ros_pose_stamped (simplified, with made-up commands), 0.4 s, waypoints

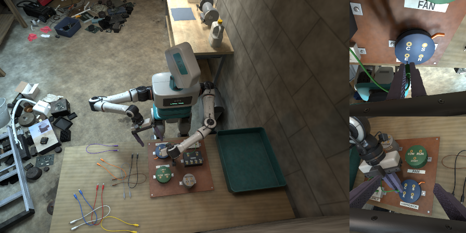R 395 -204 266, 44 37 -82, 1 -91 -41, 128. L 386 -106 111, -48 -12 -87, 23 -97 0, 11. Base. Camera 892 -193 1411, -50 12 -86, 15 99 6
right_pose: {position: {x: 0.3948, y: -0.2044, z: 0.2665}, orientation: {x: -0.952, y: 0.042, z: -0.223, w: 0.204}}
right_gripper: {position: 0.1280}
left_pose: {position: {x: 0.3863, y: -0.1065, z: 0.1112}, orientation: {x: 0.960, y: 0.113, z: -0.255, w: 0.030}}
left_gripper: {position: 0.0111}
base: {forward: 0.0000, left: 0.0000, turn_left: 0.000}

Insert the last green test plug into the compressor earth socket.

right_pose: {position: {x: 0.3950, y: -0.2037, z: 0.2664}, orientation: {x: -0.953, y: 0.044, z: -0.221, w: 0.201}}
left_pose: {position: {x: 0.3840, y: -0.1082, z: 0.0952}, orientation: {x: 0.960, y: 0.113, z: -0.255, w: 0.032}}
left_gripper: {position: 0.0000}
